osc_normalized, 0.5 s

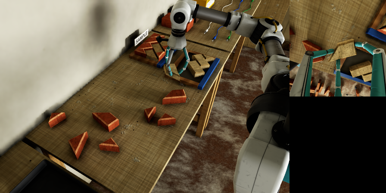R 534 -390 85, 1 0 -100, -2 -100 0, 66, tips 0 -21 200, 62 36 199, -21 15 201. Base. Camera 110 427 774, 43 -59 -69, -81 -59 0

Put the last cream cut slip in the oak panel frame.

[-0.318, -0.420, -0.050, 0.003, 0.000, 0.149, 0.41, 0.000, 0.000, 0.000, 0.000, 0.000, 0.000, 0.000, 0.000, 0.000, 0.000, 0.000, 0.000]
